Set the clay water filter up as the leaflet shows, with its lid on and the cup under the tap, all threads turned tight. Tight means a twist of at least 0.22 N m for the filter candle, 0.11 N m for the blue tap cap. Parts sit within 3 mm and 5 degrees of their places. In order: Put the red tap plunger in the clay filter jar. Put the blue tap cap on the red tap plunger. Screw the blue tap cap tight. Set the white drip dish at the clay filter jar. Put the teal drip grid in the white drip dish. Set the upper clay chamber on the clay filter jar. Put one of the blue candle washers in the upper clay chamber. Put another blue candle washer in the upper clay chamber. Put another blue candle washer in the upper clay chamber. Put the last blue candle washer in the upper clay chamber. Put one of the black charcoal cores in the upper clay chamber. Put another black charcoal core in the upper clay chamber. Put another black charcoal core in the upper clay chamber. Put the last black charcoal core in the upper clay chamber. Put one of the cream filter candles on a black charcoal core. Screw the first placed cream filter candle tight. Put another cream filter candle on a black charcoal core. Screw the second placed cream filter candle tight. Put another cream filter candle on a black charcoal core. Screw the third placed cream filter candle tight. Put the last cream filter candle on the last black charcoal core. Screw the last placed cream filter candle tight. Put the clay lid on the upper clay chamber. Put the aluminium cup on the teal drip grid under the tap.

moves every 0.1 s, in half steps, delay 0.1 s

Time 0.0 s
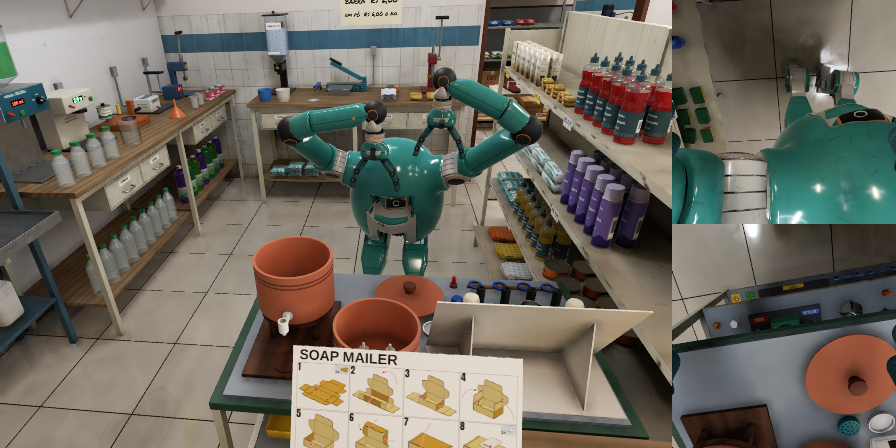C528 R526644588500600499597500477126t500425646i512574647m488574647e458605613 L580625604500600500403499522126t500575645i512426647m488426647e643605589

hold
R500496500e499504494 L500496500
R500484502e502510482 L500484502e503482508
R500470502498500500500e503506475 L500472502498500500500e503468512
R500458502e506494479 L500460504e503460512
R500448502e510484485 L500448504e499456508
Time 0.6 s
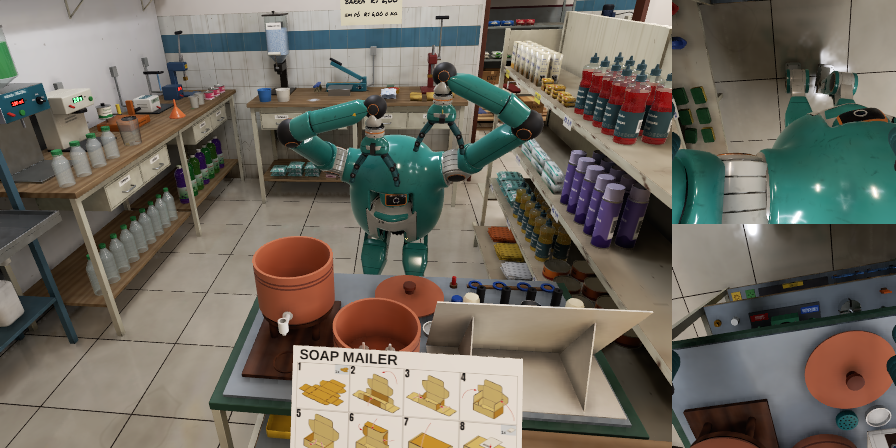C528 R526639588500600498597500477126t500425646i512574647m488574647e458606609 L580620604499600499403500522126t500575645i512426647m488426647e643601591

R500450502e511478489 L500450502e497456506
R502452502498500500500e509472495 L500454502498500500500e501456508
R500456500e508468499 L500456502e503456510
R500458502e506466503 L500456504e503458510
R500458502e507466505 L500458502e503460510
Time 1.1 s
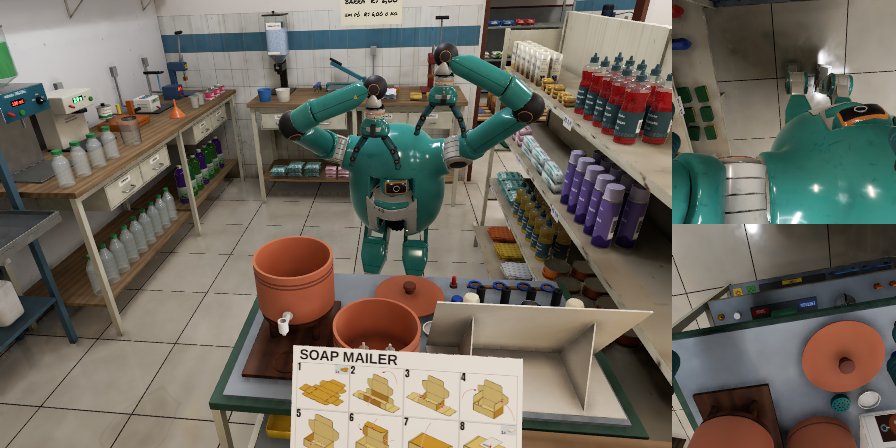C528 R527625588500600497597500477126t500425646i512574647m488574647e460599607 L581607605499600498403500522126t500575645i512426647m488426647e643588593

R500460502e507466507 L500460502e503460510
R500460502e507466509 L500460502498500500500e503458512
R500462502498500502500e508466513 L500462502e504458516
R500462502e508466515 L500462500e504460518
R500466500500500500500e510474513 L500466498e504464516
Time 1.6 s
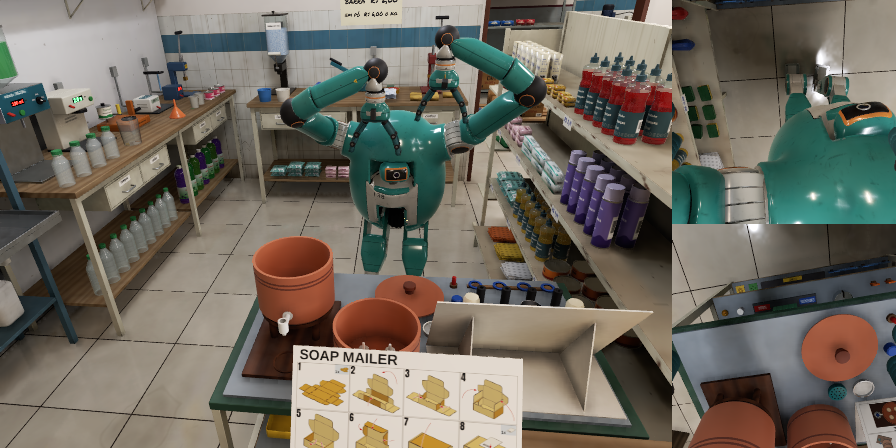C528 R527613589499600497597500477126t500425646i512574647m488574647e462590610 L581595606499600497402500522126t500575645i512426647m488426647e644577597

R500470496e510478517 L500468496502500500500e504464520
R497480494502500500500e511480523 L497476494e509464529
R497498492504500500500e506494513 L497492490504500500500e506480517
R499508492504500500500e502506500 L497504490
R497510492 L499508490
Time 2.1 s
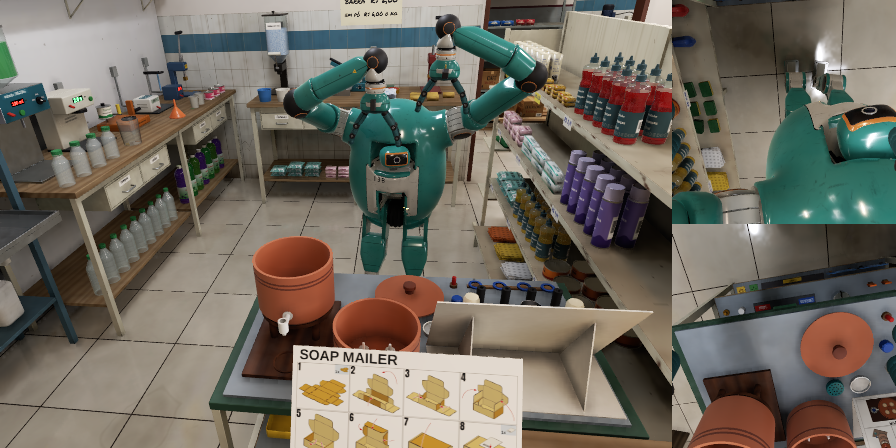C528 R527609588499600499597500477126t500425646i512574647m488574647e465584615 L580590604500600500402500522126t500575645i512426647m488426647e645567603

hold
hold
hold
B500500502
B501498507
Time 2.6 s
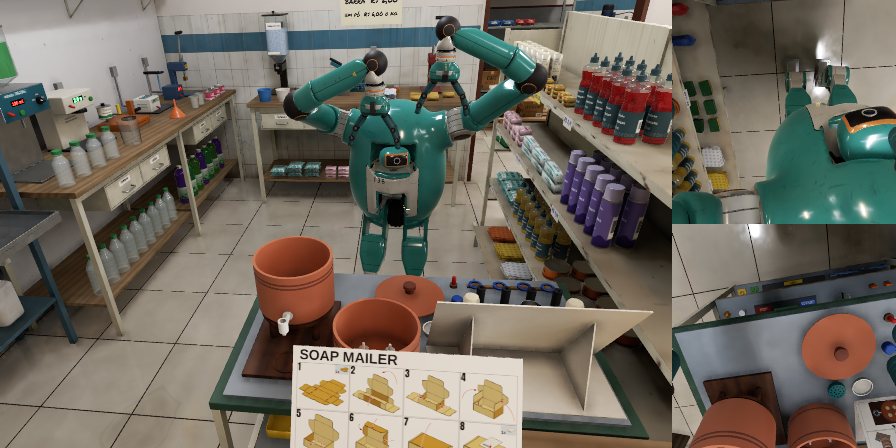C528 R526609588499600499597500477126t500425646i512574647m488574647e465585614 L580590604499600500402499522126t500575645i512426647m488426647e645568602

B503496515
B505494524
B506492532
B507490540
B508488548
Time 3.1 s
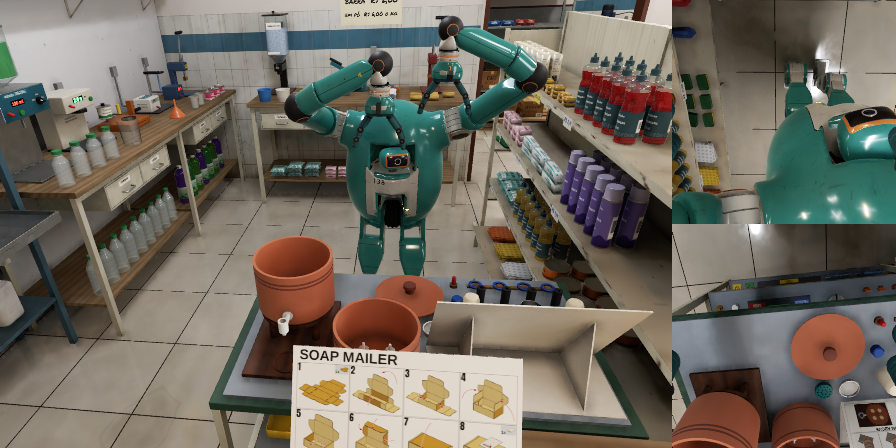C528 R531609584499600499599501486126t500425646i512574647m488574647e467585607 L583590605499600500401499514126t500575645i512426647m488426647e647568607

B510487555
B511485560
B513484566
B514483570
B514482574
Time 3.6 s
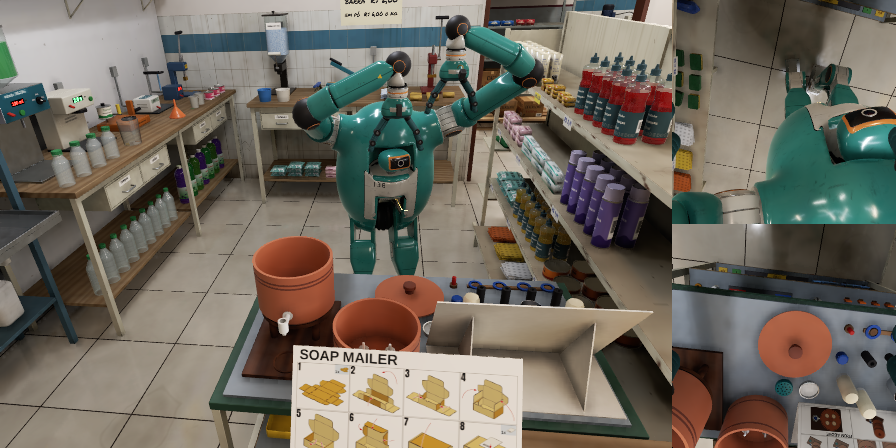C528 R543609576500600499600501508126t500425646i512574647m488574647e475585585 L589590609499600500400499491126t500575645i512426647m488426647e651568625

B514482576
B515481579
B516480581
B516480582
B515481581
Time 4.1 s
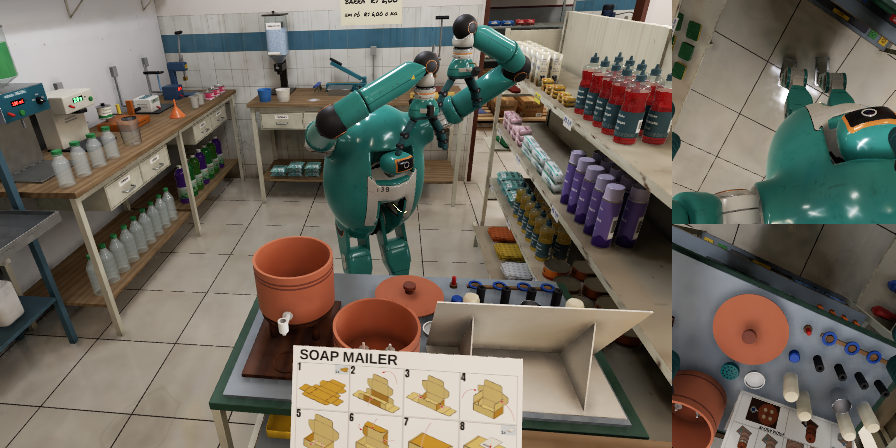C528 R560609572500600499594501535126t500425646i512574647m488574647e494585560 L596590615500600499407499464126t500575645i512426647m488426647e651568649

B515481579
B514482575
B514483572
B513484568
B512485563
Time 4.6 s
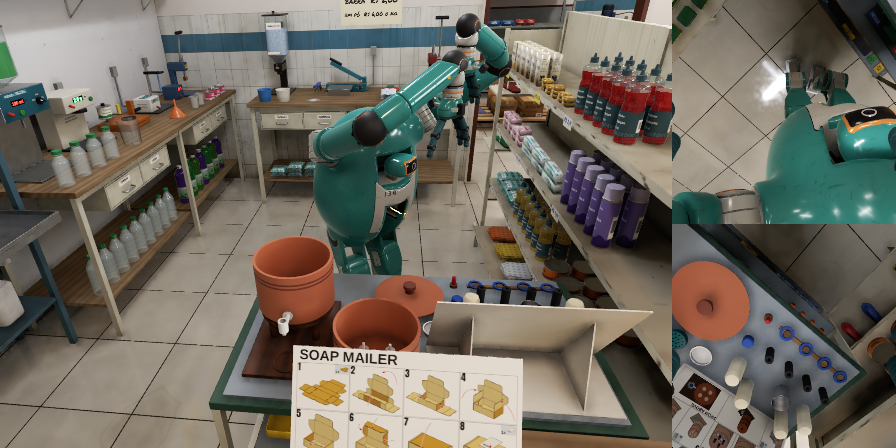C528 R580609572500600499578501563126t500425646i512574647m488574647e520585541 L601590624500600499423499436126t500575645i512426647m488426647e643568673

B511486557
B509487551
B508489545
B507491537
B505493528
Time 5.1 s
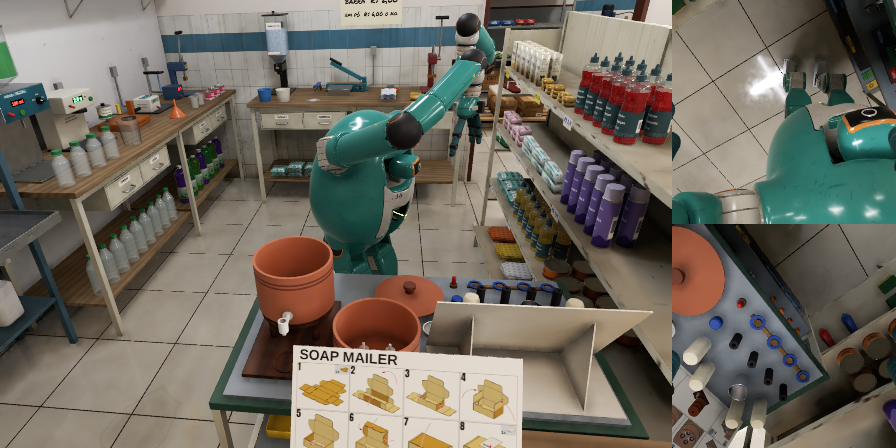C528 R593609575500600499563501577126t500425646i512574647m488574647e541585532 L602590631500600499437499422126t500575645i512426647m488426647e633568687

B503495520
B502497512
hold
hold
R500508498500504500500t500501500i500499500m500499500 Lt500498500i500502500m500502500
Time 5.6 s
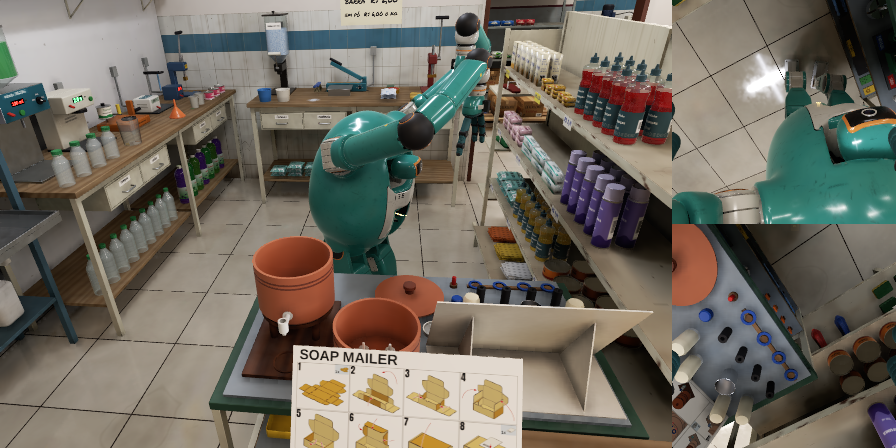C528 R596609576500600499559500581126t500425646i512574647m488574647e548585530 L602590632500600499442499419126t500575645i512426647m488426647e629568691

R497518494498508500500t500510500i500490500m500490500e487496491 Lt500490500i500510500m500510500
R494530487498516500500t500512500i500488500m500488500e476490485 Lt500488500i500512500m500512500
R494540483498522500500t500511500i500489500m500489500e472490481 Lt500489500i500511500m500511500
R493550479498526500500t500508499i500490499m500490499e467490480 Lt500492500i500511500m500511500
R493552479498528498500t500506500i500489500m500489500e466486482 Lt500494500i500511500m500511500
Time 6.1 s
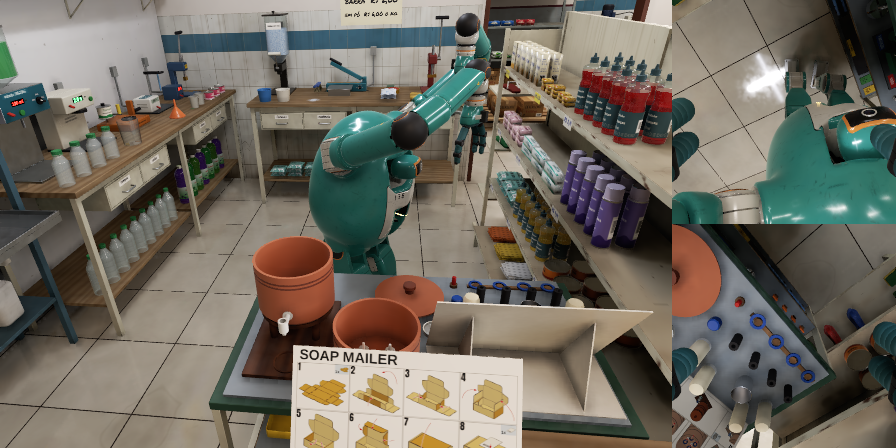C528 R595617573500600497570502572107t500437646i512561647m488561647e543584527 L602590632500600500442499419106t500562646i512439647m488439647e629568691

R491554477498528498500t500506500i500489500m500489500e472498481 Lt500494500i500511500m500511500
R491558477496528500500t500506500i500488500m500488500e482512480 Lt500494500i500511500m500511500
R491556477496528500500t500507500i500489500m500489500 Lt500493500i500511500m500511500
R491556477498528498500t500508500i500489500m500489500 Lt500493500i500511500m500511500
R493556477498528498500t500508500i500488500m500488500 Lt500492500i500511500m500511500
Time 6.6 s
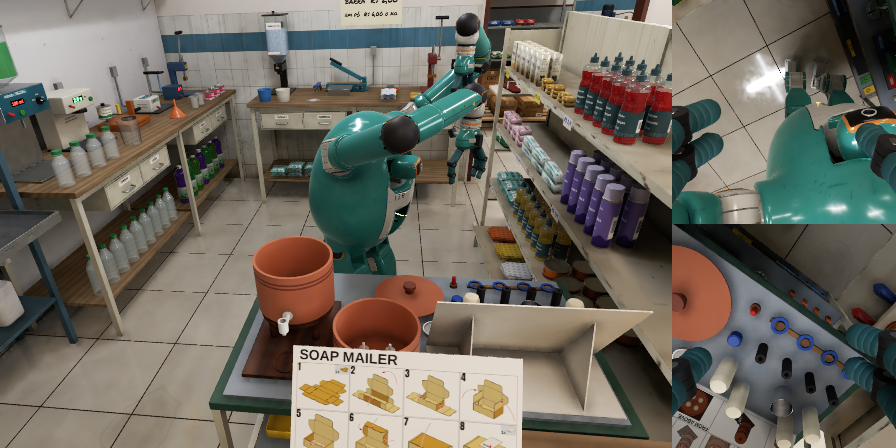C528 R593632567499600494587503550080t500447646i512544647m488544647e537584522 L602590632500600499442499419081t500553646i512455647m488455647e629568691

R492556479496528498500t500509500i500488500m500488500 Lt500491500i500512500m500512500
R492556479496528498500t500509500i500488500m500488500 Lt500491500i500510500m500510500
R493556479498528498500t500509500i500488500m500488500 Lt500491500i500505500m500505500
R493556477496530498500t500510500i500488500m500488500 Lt500491500i500504500m500504500
R491556477496530498500t500512500i500494500m500494500 Lt500493500i500501500m500501500
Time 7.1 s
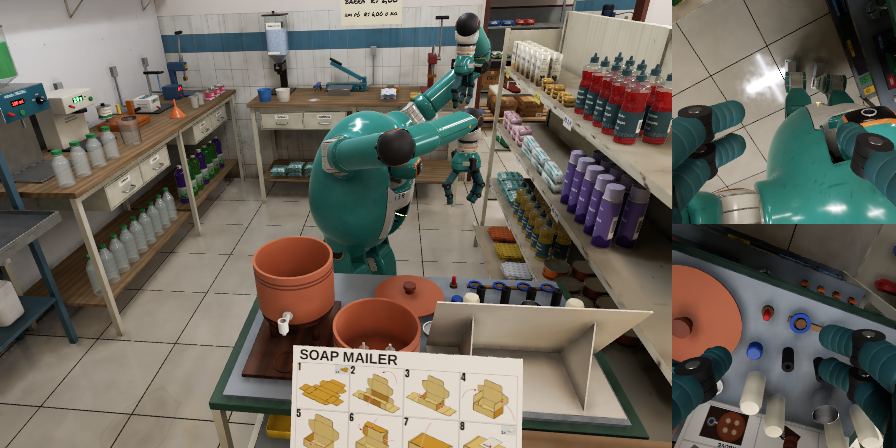C528 R591648561499600492597503524051t500460646i512528647m488528647e534591517 L602590632500600499442499419055t500540646i512468647m488468647e629568691

R491556477496528498500t500512500i500495500m500495500 Lt500493498i500508498m500508498
R491556477496528496500t500513500 Lt500497500i500501500m500501500
R491556477498528496500t500503499i500496499m500496499 Lt500493499i500505499m500505499
R491556477498528496500t500512496i500489497m500489497 Lt500498501i500497501m500497501
R493556479496528496500t500503499i500498499m500498499 Lt500498500i500498500m500498500
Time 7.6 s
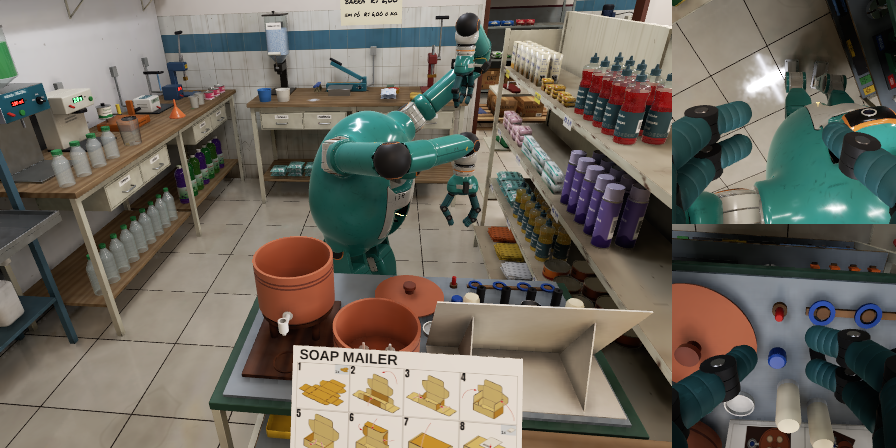C528 R589664554499599489600501497029t500474645i512520646m488520646e531598514 L602590632500600499442499419041t500531645i512473646m488473646e629568691

R492556479496528498500t500512497i500494498m500494498
R492556479496528496500t500499502i500505502m500505502
R491556477496528496500i500504501m500504501
R493556477496528496500
R493556477496528496500
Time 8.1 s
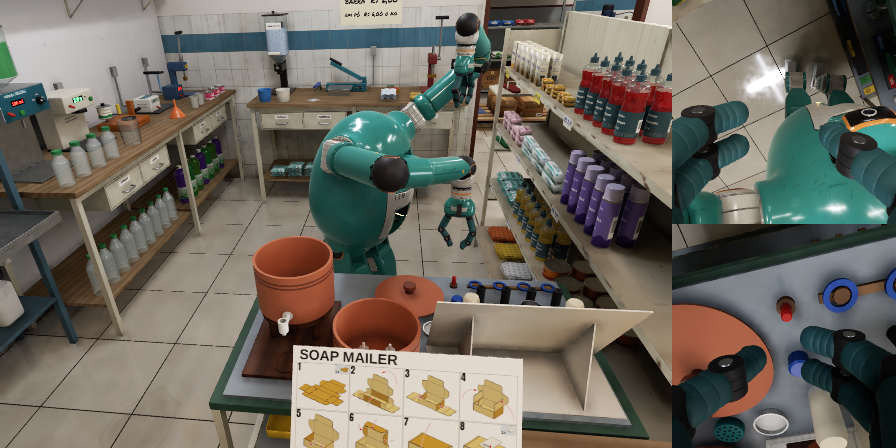C528 R587679547498599485595497469022t500480645i512519646m488519646e530606511 L602590632500600499442499419043t500531645i512470646m488470646e629568691

R492550479498524496500
R492546483498522496500
R494532487498516496500
R497522492498510498500
R500510496498506498500
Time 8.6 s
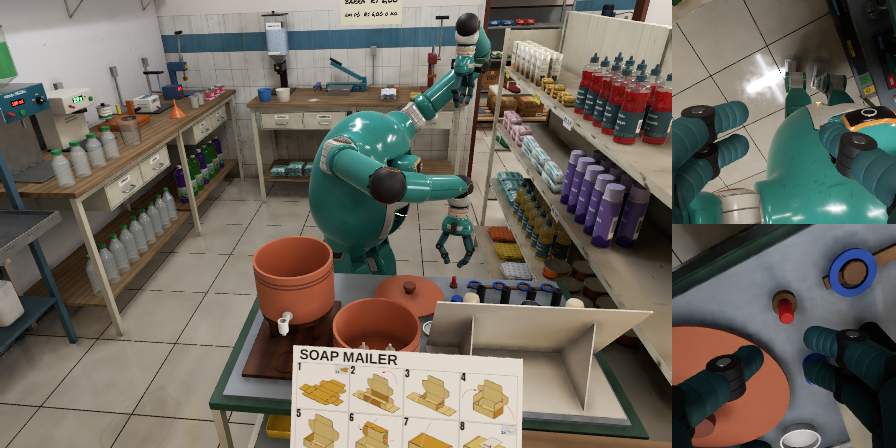C528 R585691543498599483587493451024t500479646i512520646m488520646e528613509 L602590632500600499442499419043t500531645i512470646m488470646e629568691

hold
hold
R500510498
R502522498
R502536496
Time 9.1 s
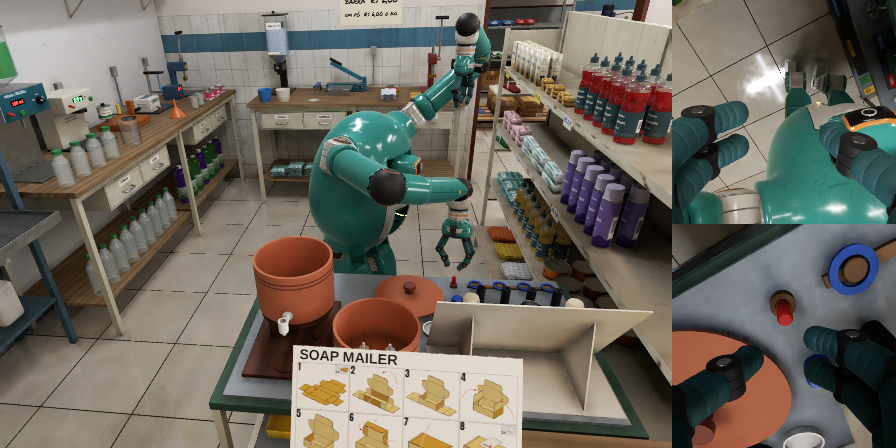C528 R585694542498598482586493450024t500479646i512520646m488520646e528614509 L602590632500600499442499419043t500531645i512470646m488470646e629568691

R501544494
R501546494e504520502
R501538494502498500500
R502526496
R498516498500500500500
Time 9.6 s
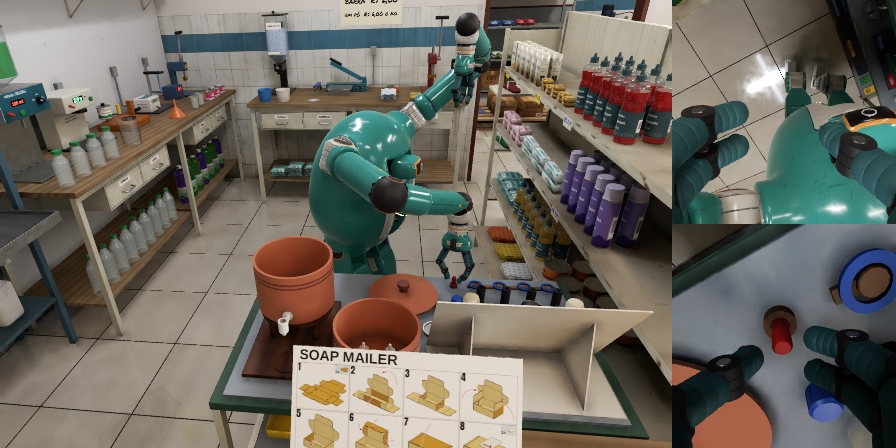C528 R586705540498599483586493450024t500479646i512520646m488520646e529619510 L602590632500600499442499419043t500531645i512470646m488470646e629568691

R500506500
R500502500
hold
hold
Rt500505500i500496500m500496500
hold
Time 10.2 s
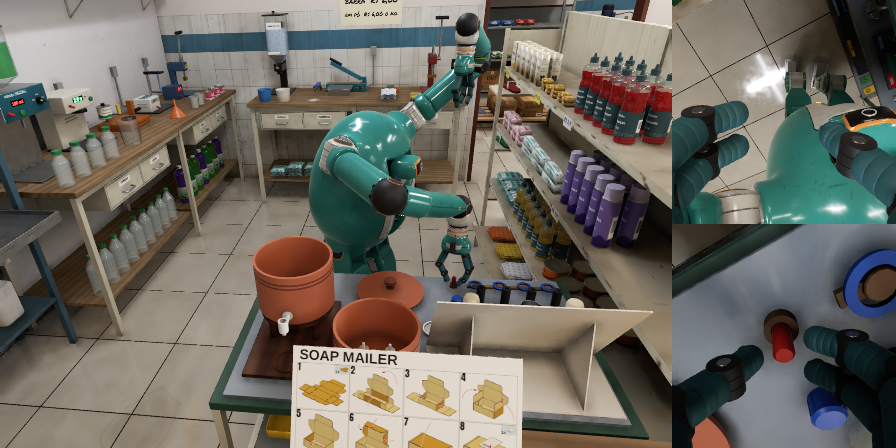C528 R585706540498599483586493450024t500479646i512520646m488520646e529621510 L602590632500600499442499419043t500531645i512470646m488470646e629568691

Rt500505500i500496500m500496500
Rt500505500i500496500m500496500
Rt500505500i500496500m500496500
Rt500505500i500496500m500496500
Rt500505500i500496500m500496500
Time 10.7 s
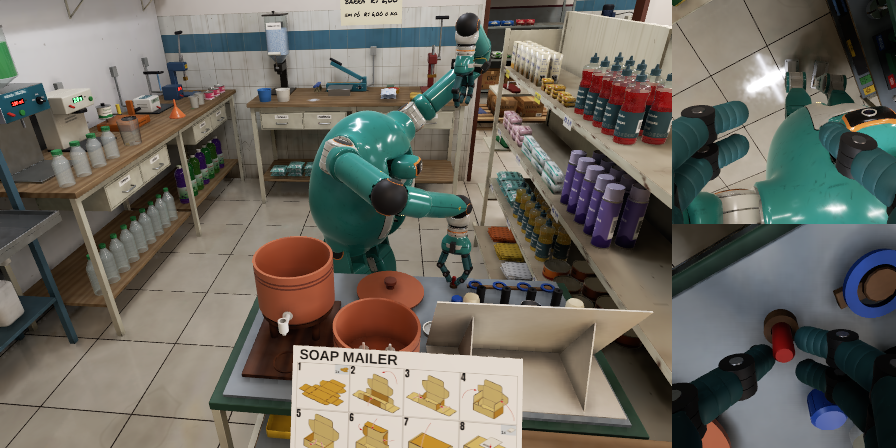C528 R585706540498599483586493450010t500487646i512514646m488514646e529621510 L602590632500600499442499419043t500531645i512470646m488470646e629568691

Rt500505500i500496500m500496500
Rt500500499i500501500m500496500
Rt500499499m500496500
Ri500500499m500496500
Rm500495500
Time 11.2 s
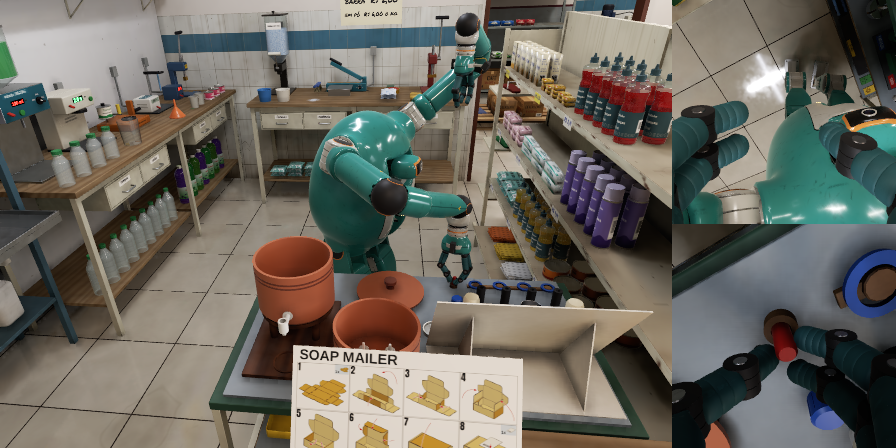C528 R585706540498599483586493450006t500488645i512514647m488509646e529621510 L602590632500600499442499419043t500531645i512470646m488470646e629568691

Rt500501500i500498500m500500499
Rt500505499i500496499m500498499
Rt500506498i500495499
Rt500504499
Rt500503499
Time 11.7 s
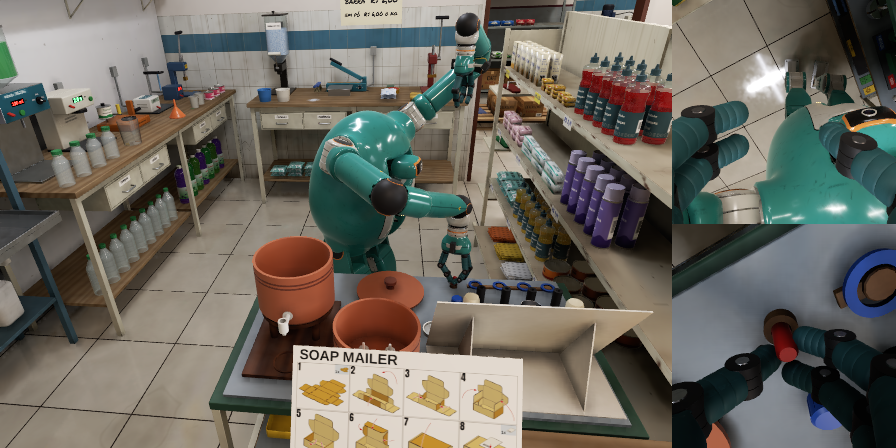C528 R585706540498599483586493450002t500490645i512514647m488505646e529621510 L602590632500600499442499419043t500531645i512470646m488470646e629568691

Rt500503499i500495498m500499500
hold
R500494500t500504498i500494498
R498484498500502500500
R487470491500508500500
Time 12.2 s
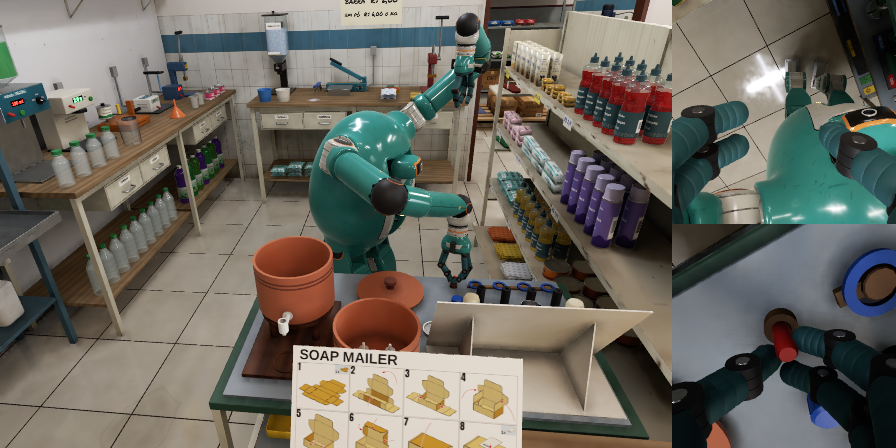C528 R585705540498599483586493450002t500490645i512513647m488504645e529621510 L602590632500600499442499419043t500531645i512470646m488470646e629568691

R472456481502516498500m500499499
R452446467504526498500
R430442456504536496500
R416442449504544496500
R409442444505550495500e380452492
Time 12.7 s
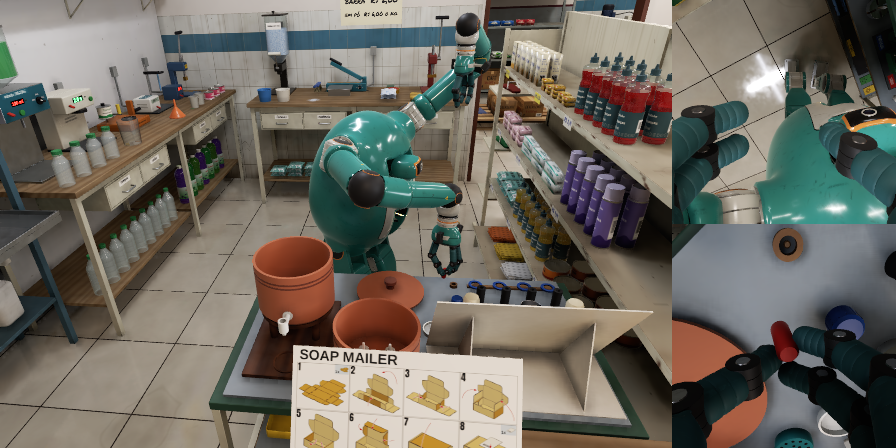C528 R572691532498599486572492431001t500490645i512513647m488503645e515613505 L602590632500600499442499419043t500531645i512470646m488470646e629568691

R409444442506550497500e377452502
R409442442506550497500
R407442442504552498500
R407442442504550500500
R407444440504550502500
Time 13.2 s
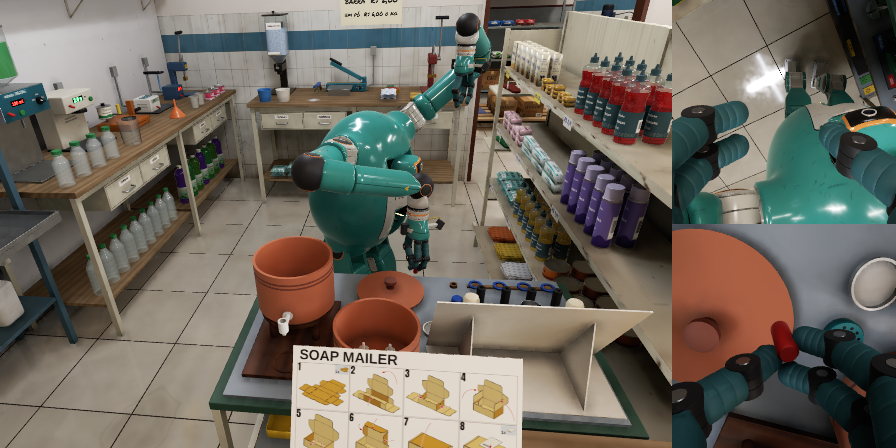C528 R547676516496600492530494405001t500490645i512513647m488503645e480601507 L602590632500600499442499419043t500531645i512470646m488470646e629568691

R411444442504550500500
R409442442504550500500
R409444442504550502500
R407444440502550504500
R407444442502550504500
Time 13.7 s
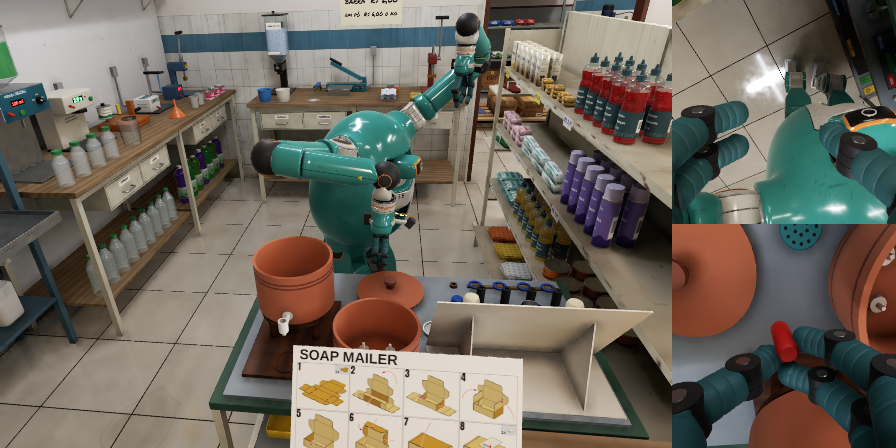C528 R521660500495600499483498402001t500490645i512513647m488503645e454595520 L602590632500600499442499419043t500531645i512470646m488470646e629568691

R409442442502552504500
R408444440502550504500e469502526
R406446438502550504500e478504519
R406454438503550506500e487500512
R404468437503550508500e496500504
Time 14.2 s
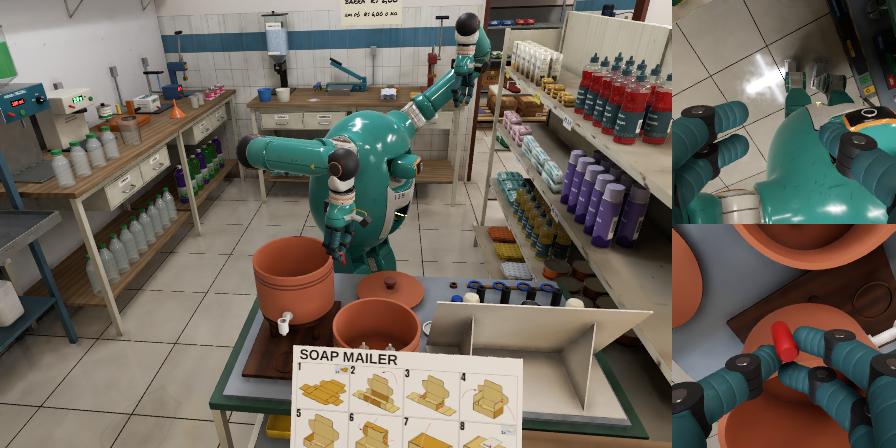C528 R495644483493600505438500421001t500490645i512513647m488503645e443594529 L602590632500600499442499419043t500531645i512470646m488470646e629568692

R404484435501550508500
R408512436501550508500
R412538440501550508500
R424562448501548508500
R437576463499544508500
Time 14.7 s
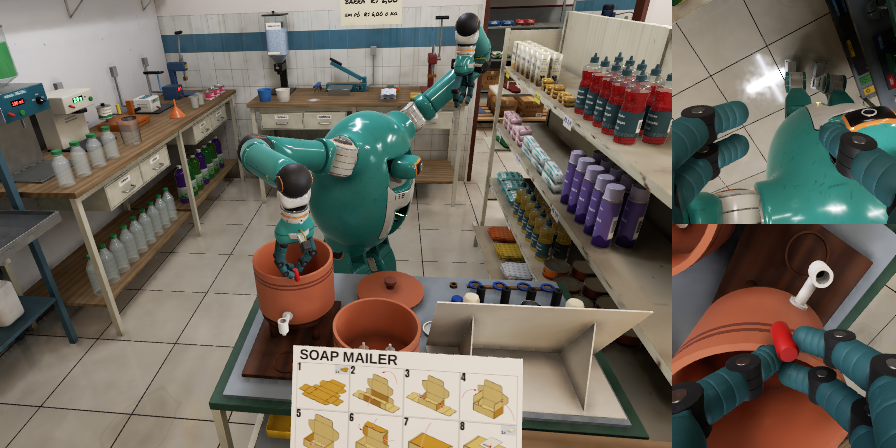C528 R470647467492599512409498459001t500490645i512513647m488503645e444594528 L602590632500600499442499419043t500531645i512470646m488470646e629568691

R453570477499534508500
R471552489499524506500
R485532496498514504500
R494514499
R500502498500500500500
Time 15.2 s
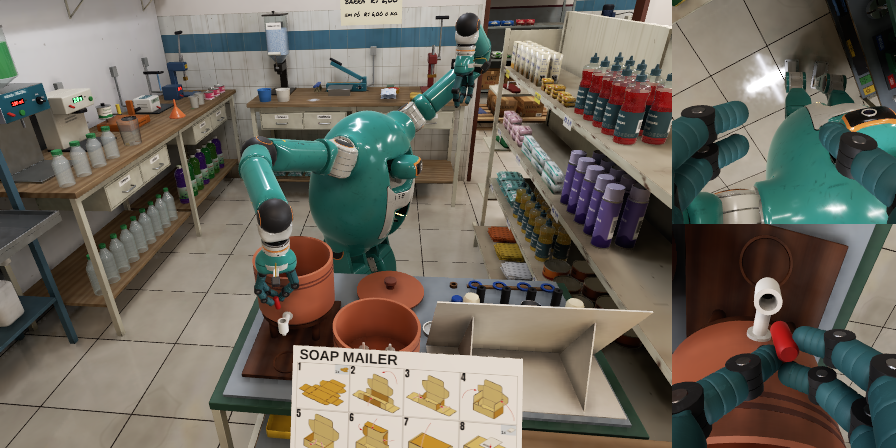C528 R461661462490598515402493483001t500490645i512513647m488503645e446595525 L602590632500600499442499419043t500531645i512470646m488470646e629568691

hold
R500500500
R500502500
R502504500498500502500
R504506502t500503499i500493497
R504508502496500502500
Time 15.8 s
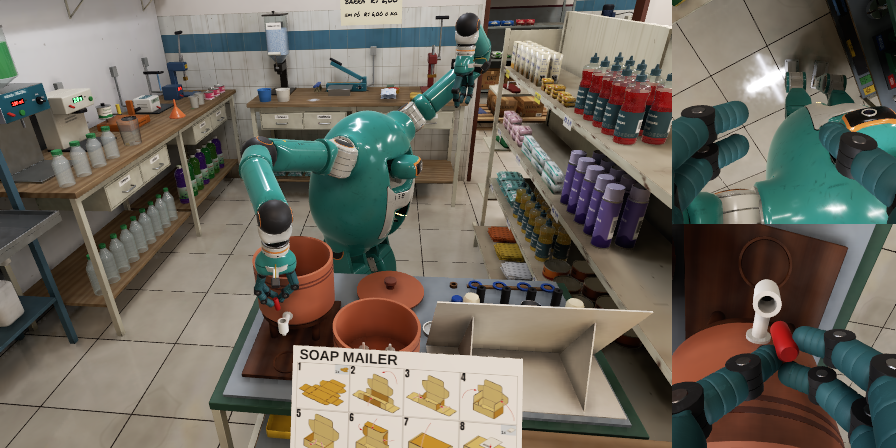C528 R461662462490598514402492483001t500490645i512513647m488503645e447595525 L602590632500600499442499419043t500531645i512470646m488470646e629568691

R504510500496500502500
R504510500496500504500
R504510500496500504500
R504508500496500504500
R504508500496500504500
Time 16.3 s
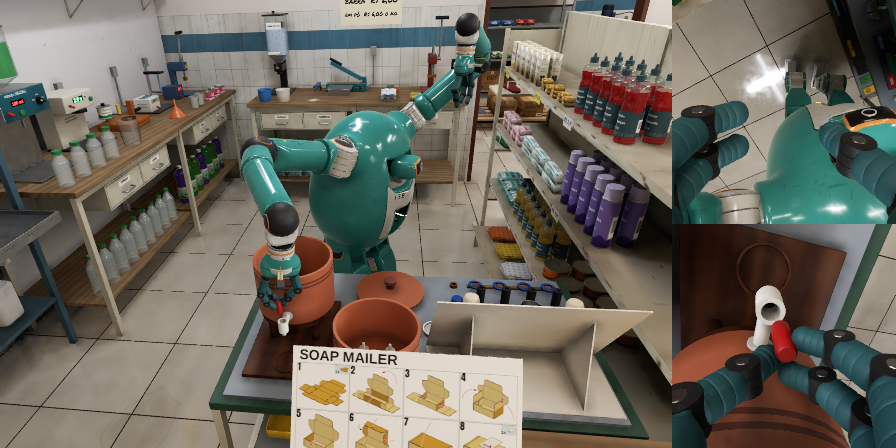C528 R462664462487598511402489483001t500490645i512513646m488503645e446595526 L602590632500600499442499419043t500531645i512470646m488470646e629568691

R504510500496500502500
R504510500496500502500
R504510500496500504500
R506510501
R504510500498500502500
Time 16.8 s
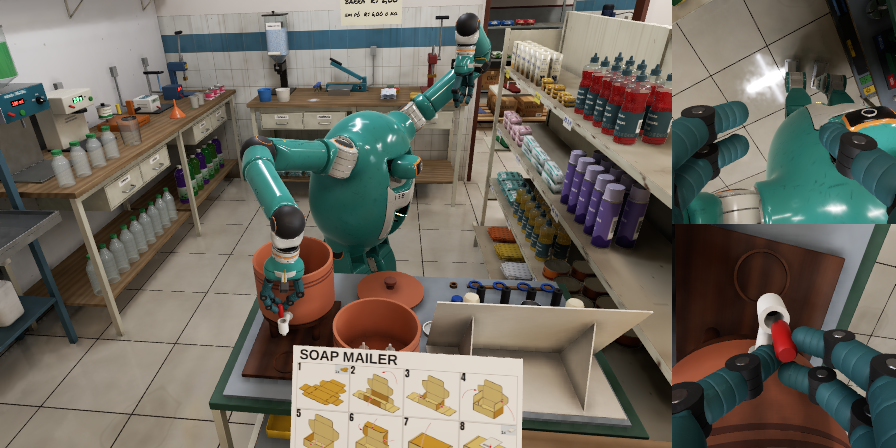C528 R463667462483598508403485484001t500490645i512513646m488503645e446595526 L602590632500600499442499419043t500531645i512470646m488470646e629568691

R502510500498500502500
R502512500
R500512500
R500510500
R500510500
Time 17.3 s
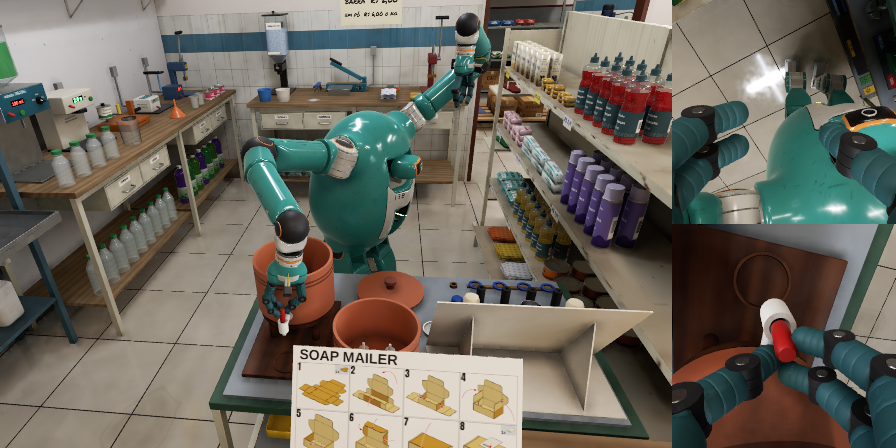C528 R464670462482598507403483484001t500490645i512513646m488503645e447595525 L602590632500600499442499419043t500531645i512470646m488470646e629568691

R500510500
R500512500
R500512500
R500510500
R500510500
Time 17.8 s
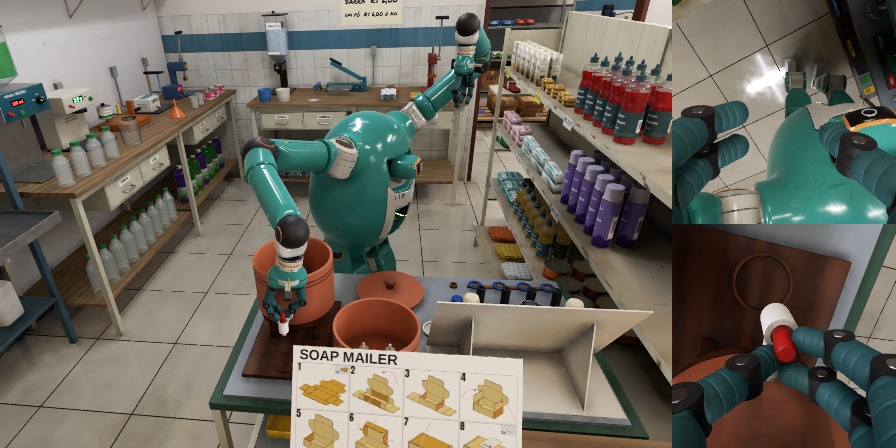C528 R463673462482598507403483484001t500490645i512513646m488503645e447596525 L602590632500600499442499419043t500531645i512470646m488470646e629568691

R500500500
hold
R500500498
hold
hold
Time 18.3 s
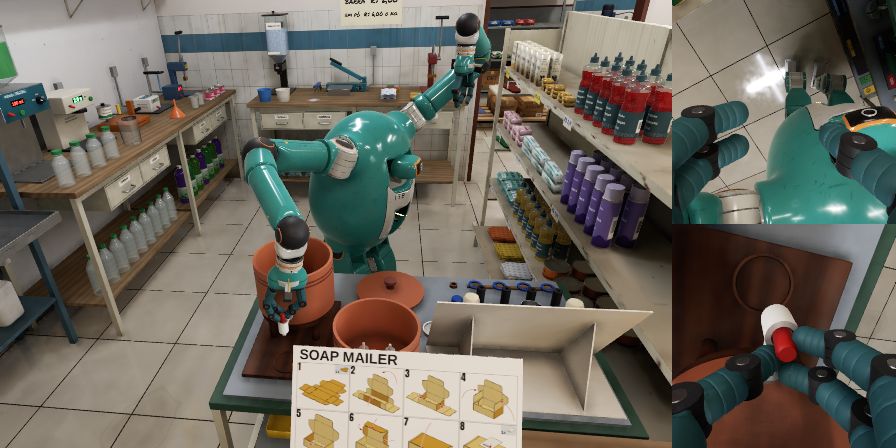C528 R463673462482598507403483484001t500490645i512513646m488503645e447596525 L602590632500600499442499419043t500531645i512470646m488470646e629568691

hold
Rt500503499i500494498
R502500500t500501499i500497499
Rt500499500i500501500
Rt500498500i500502500m500502500
Rt500497500i500503500m500504500
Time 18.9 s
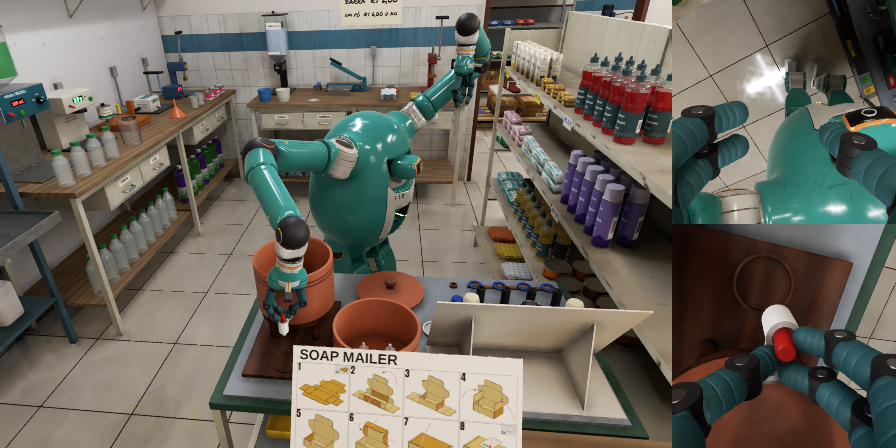C528 R464673462482598507403483484002t500489645i512514646m488503645e447596525 L602590632500600499442499419043t500531645i512470646m488470646e629568691

Rt500496500i500504500m500505500
Rt500494500i500505500m500510501
Rt500495500i500503500m500510501
Rt500496500i500501500m500509502
Ri500499500
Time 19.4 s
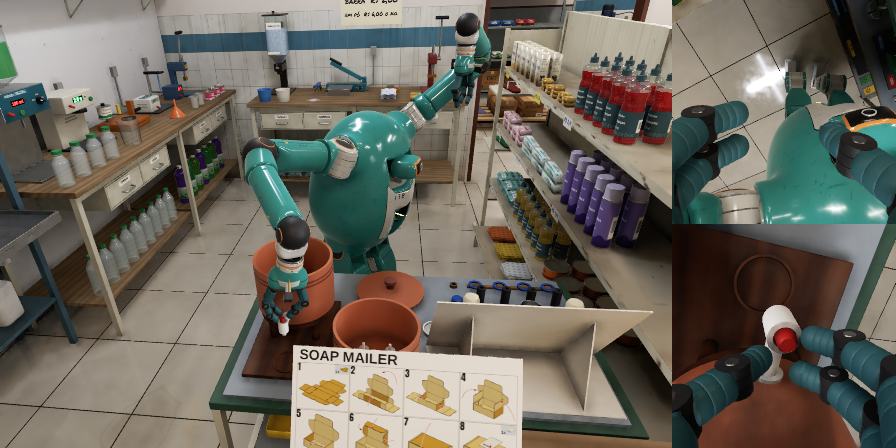C528 R464673462482598507403483484015t500483645i512519646m488512645e447596525 L602590632500600499442499419043t500531645i512470646m488470646e629568691

Rm500503501
hold
hold
R500490500502500498500t500493500i500506500m500507500
R500478498505500493500t500487500i500512500m500513500
R507460493507500491500i500512500
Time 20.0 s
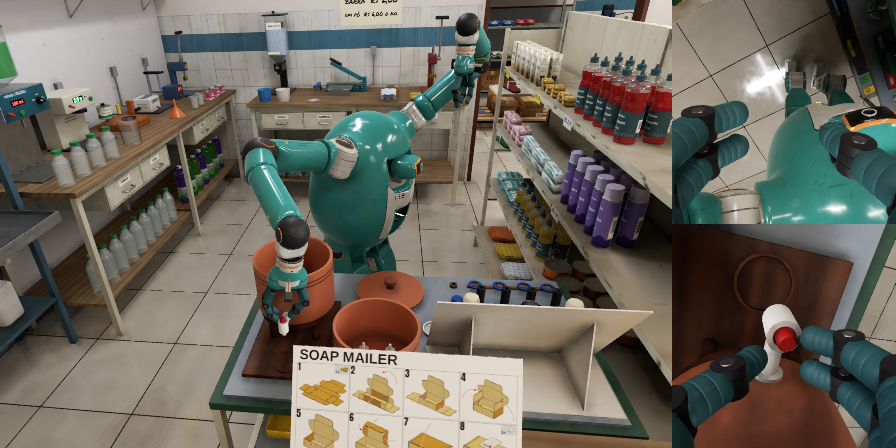C528 R464673462482598508403484484021t500480645i512519646m488518646e447596525 L602590632500600499442499419043t500531645i512470646m488470646e629568691

R517446490509496489500
R536434496509486489500
R553430506507474491500
R573440522503462492500
R589456538501452492500
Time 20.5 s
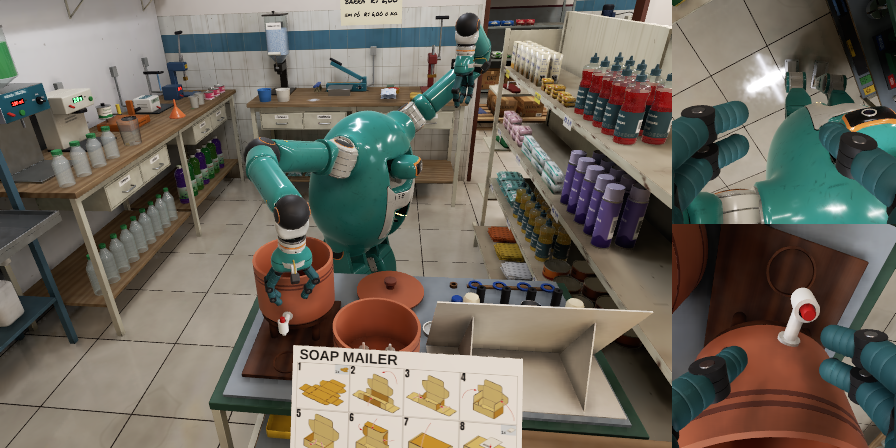C528 R471657461491599513404494473045t500468645i512530647m488530646e449595523 L602590632500600499442500419043t500531645i512470646m488470646e629568691

R598480547503446492500
R601502551503444490500
R601524551503444490500
R601538553501444492500
R601546553501444492500
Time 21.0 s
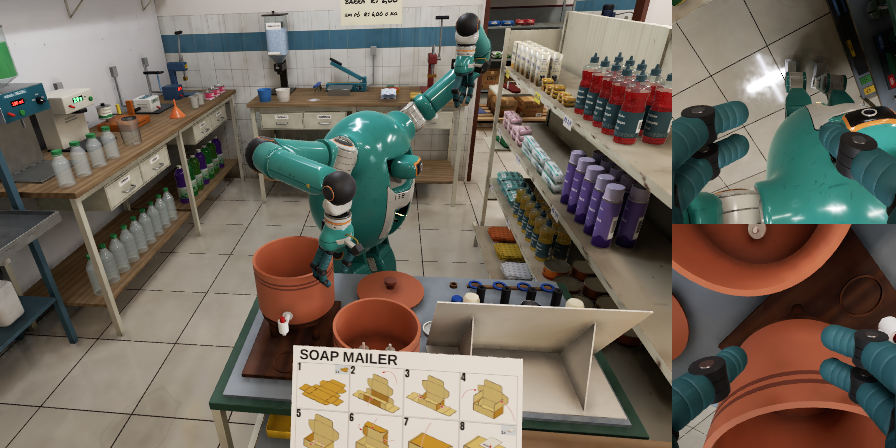C528 R498653474493599510430502429045t500468645i512531647m488530646e450595522 L602590632500600499442500419043t500531645i512470646m488470646e629568691

R601546553501444490500
R599546551501444492500
R599548551501442492500
R601548553501442492500
R601546553499444492500e564514464
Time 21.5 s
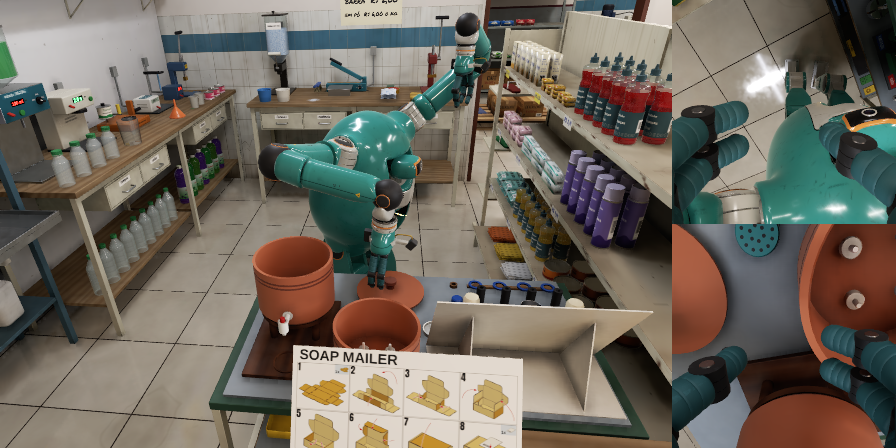C528 R526666488495600507478505403045t500468645i512531647m488530646e461598515 L602590632500600499442500419043t500531645i512470646m488470646e629568691

R601546551499444494500e573512467
R599546551499444494500
R599550553499444494500
R601546551497444494500
R599548551497444494500
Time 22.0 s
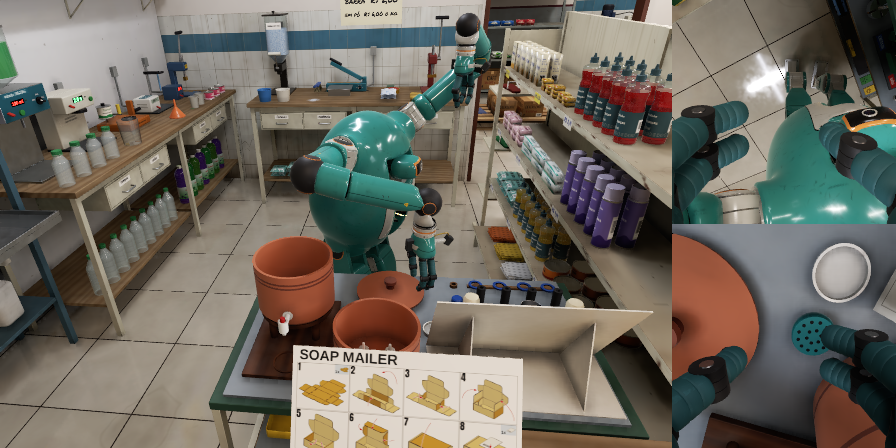C528 R554679503497600504532504405045t500468645i512531647m488530646e482603506 L602590632500600499442500419043t500531645i512470646m488470646e629568691

R596550549497444494500
R588550546498448496500
R573548540498456496500e579528503
R551540526498466496500
R532526516500478498500
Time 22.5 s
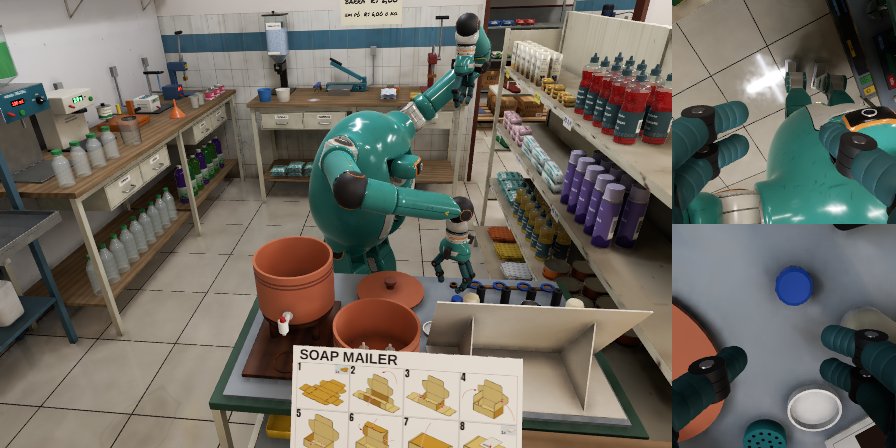C528 R579693516500600501574501433045t500468645i512531647m488530646e508613504 L602590632500600499442500419043t500531645i512470646m488470646e629568691

R515514508500490498500
hold
R498500500500500500500
hold
R500502500
